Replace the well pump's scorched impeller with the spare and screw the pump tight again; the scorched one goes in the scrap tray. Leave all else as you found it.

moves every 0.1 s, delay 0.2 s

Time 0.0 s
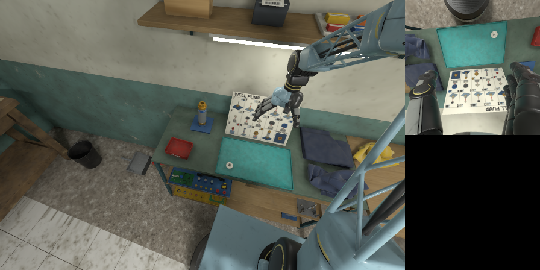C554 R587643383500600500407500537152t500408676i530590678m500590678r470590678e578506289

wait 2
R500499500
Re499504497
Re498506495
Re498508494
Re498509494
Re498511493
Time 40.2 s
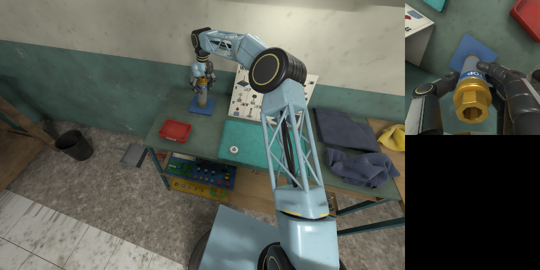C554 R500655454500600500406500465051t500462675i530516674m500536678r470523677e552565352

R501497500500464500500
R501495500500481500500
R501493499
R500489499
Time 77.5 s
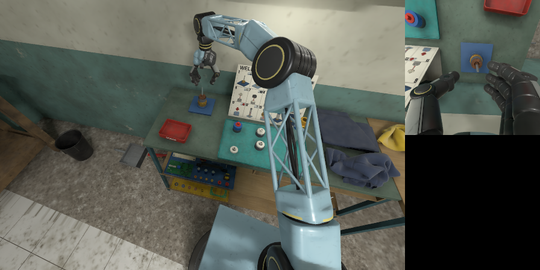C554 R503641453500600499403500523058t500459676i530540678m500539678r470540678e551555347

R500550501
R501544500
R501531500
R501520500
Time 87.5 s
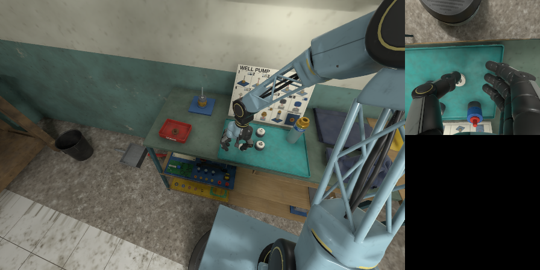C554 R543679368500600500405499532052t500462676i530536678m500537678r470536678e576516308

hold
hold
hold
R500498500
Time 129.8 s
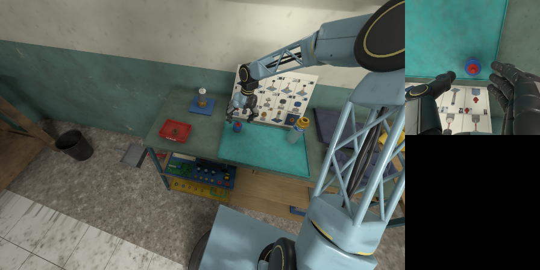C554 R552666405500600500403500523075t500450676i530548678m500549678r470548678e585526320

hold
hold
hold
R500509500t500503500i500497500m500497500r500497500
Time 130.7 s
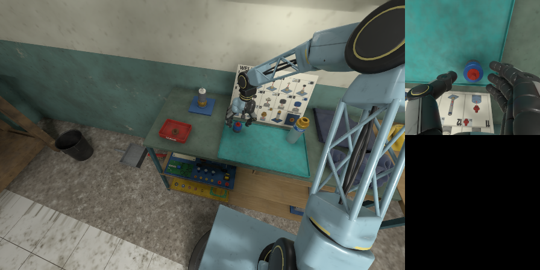C554 R552677405500600500403500523066t500454676i530543678m500544678r470543678e585531325

R500510499t500503500i500498500m500498500r500498500
R500504499t500506498i500497499m500497499r500497499
Rt500510498i500493499m500494499r500493499
Rm500494499
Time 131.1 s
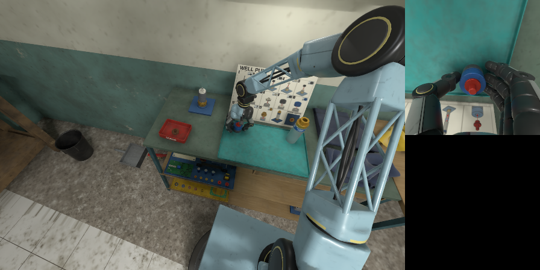C554 R552686405500600500403500523050t500463676i530536678m500536678r470536678e585536329

Rt500508499m500493499
Ri500497500m500492499r500497500
Rt500507499m500491499
Rt500508499i500498500m500490499r500498500
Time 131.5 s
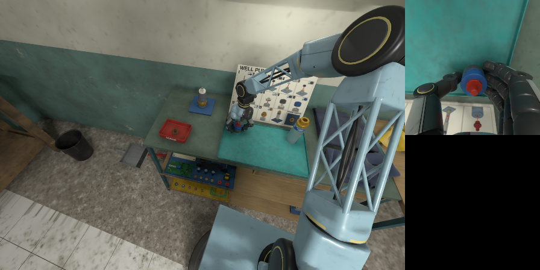C554 R552686405500600500403500523045t500467675i530530677m500536678r470530677e585536329

Ri500498500r500498500
hold
Rt500508498i500498500m500489498r500498500
Rt500507498i500499500m500490498r500499500
Rt500506498m500491498
Ri500501500r500501500
R500499500t500505499i500502500m500492498
R500493500m500492499
R499485501i500501500m500490498
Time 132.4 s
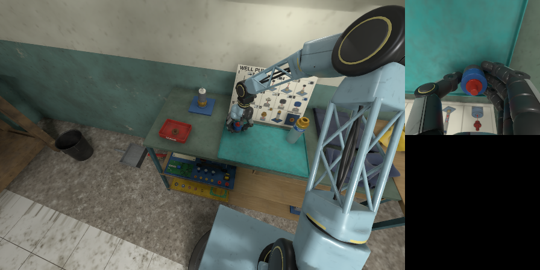C554 R552686405500600500403500523045t500467675i530526677m500536679r470526677e585535329

R497472502t500506499
R492464504i500499500
R481461510t500507498
R468464516
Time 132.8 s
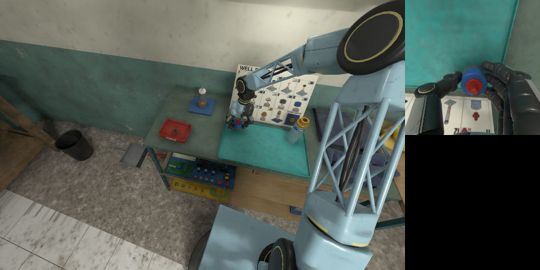C554 R551678406500600500403500523045t500467676i530527677m500536679r470527677e585533327

R456469523
R449473528
R447475533
R450475537t500505499
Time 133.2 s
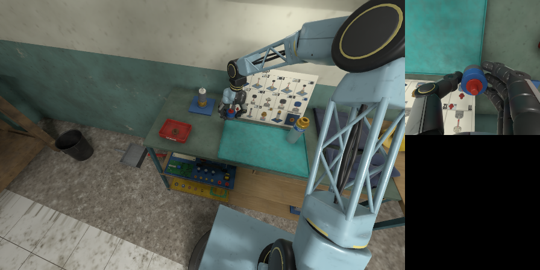C554 R540666411500600500403500523045t500467676i530527677m500536679r470527677e579530325

R455474541
R459474545
R464475548
R468477549
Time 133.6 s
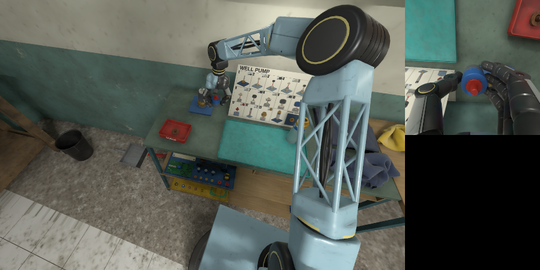C554 R518654428500600499403500523045t500467676i530527677m500536679r470527677e568536333

R474480545
R479484540
R485495531
R490506522
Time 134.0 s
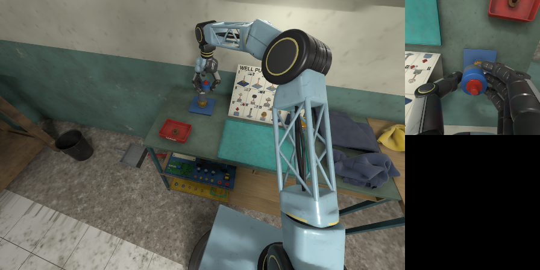C554 R506645445500600499403500523045t500467676i530527677m500536679r470527677e556550344

R495513512
R498511506
R500506501
R500502500
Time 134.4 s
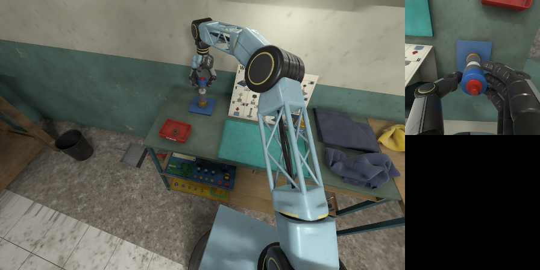C554 R501647455500600499403500523045t500467676i530527677m500536679r470527677e548561350

hold
hold
R500506499
R500512499
R501517499e505505503
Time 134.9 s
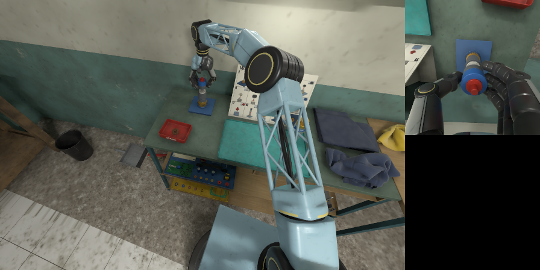C554 R501648455500600500403500523045t500467676i530527677m500536679r470527677e548562351

R501516500
R501513500
R500509500
R500504499
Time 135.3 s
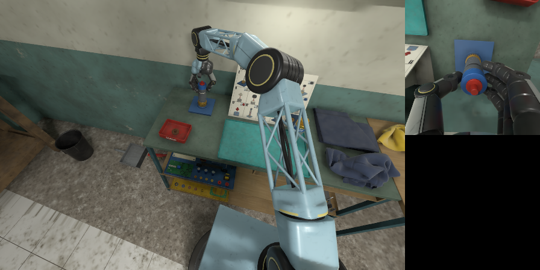C554 R501655455500600500403500523045t500467676i530527677m500536679r470527677e549564352

hold
hold
hold
hold
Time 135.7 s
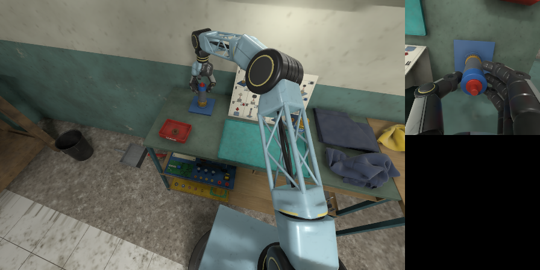C554 R501657455500600500403500523045t500467676i530527677m500536679r470527677e550564352

hold
R500500500t500504499m500493499
R500501500t500501500m500497500
Rt500499500m500501500
Ri500501500r500501500
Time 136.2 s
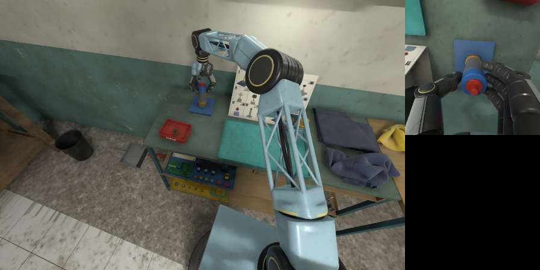C554 R501657455500600500403500523045t500467676i530527677m500536679r470527677e550564352

Rt500499500i500502500m500501500r500502500
Rt500499500m500501500
Rt500497500i500504500m500503500r500504500
Rt500492499i500509500m500507499r500509500
Rt500490500i500513501m500509500r500513501
Rt500489500i500514501m500510500r500514501
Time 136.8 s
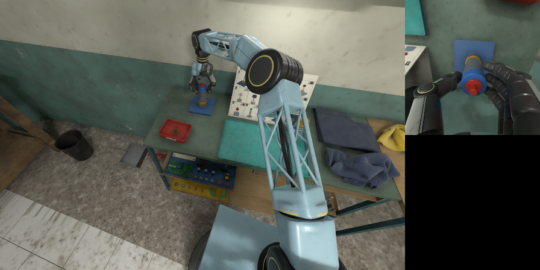C554 R501657455500600500403500523050t500465676i530529677m500538679r470529677e550565352

Rm500506500
Ri500506500m500502499
Rt500499500i500501500m500497499r500501500
R501494500t500497500i500504500m500501500r500504500
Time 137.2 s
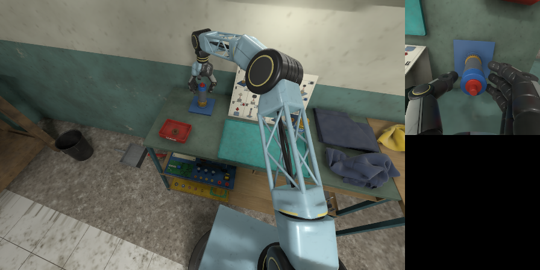C554 R501657455500600500403500523070t500454676i530543678m500548679r470543678e550565352

R501485500t500494500i500507500m500505500r500507500
R500470500t500491500i500509500m500508500r500509500
R500458499m500506500
R503452497m500503500
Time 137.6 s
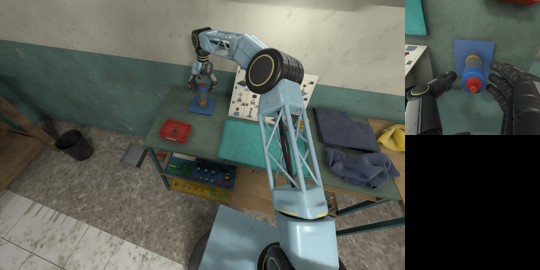C554 R501654455500600500403500523074t500451676i530547678m500548678r470547678e550564352

R508454494
R518466486500499500500
R531480477500498500500
R544492467500496500500
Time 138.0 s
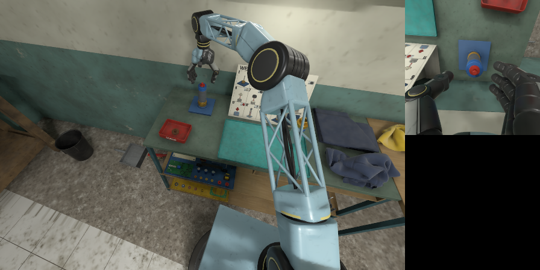C554 R502637454500600500403500523086t500445676i530553678m500554678r470553678e550557348

R552497461499494500500e546458467
R555500458499492500500e546461464
R557500458499492500500
R557500458499492500500
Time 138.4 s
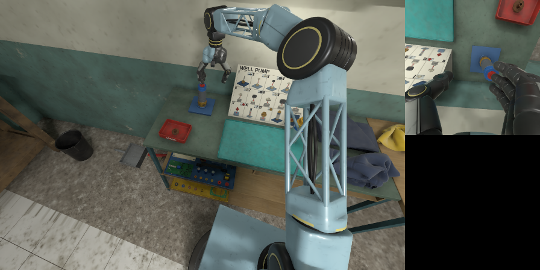C554 R518632442500600501402500517086t500444676i530553678m500554678r470553678e564541337

R558500459499492500500
R560500462499492500500
R561500464499492500500
R561500466499492500500
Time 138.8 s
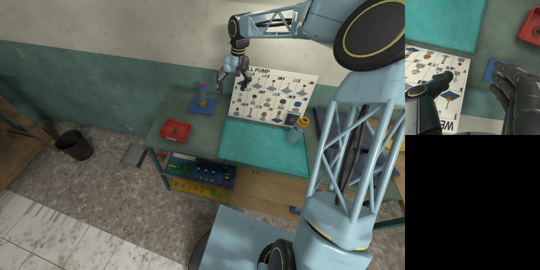C554 R541632425500600501400500506086t500444676i530553678m500554678r470553678e579526321

R562500467499491500500
R564500468499491500500
R564501470499492500500e526491470
R564501472499492500500
